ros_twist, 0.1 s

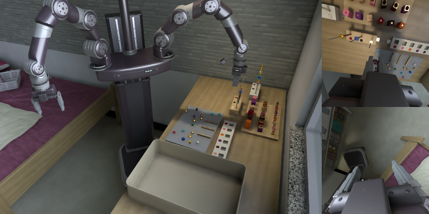R 309 -446 301, 0 0 -100, 0 -100 0, 94. L 278 556 235, 0 -1 -100, 77 -64 0, 15. Base. Camera 1321 -139 951, -79 18 -59, 26 97 -4

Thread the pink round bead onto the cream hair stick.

right_twist: {linear: {x: 0.000, y: 0.003, z: 0.001}, angular: {x: 0.00, y: 0.00, z: 0.00}}
right_gripper: {position: 0.094}
left_twist: {linear: {x: -0.001, y: 0.107, z: -0.010}, angular: {x: 0.00, y: 0.00, z: 0.00}}
left_gripper: {position: 0.000}
cmd_vel: {linear: {x: 0.000, y: 0.000}, angular: {z: 0.00}}
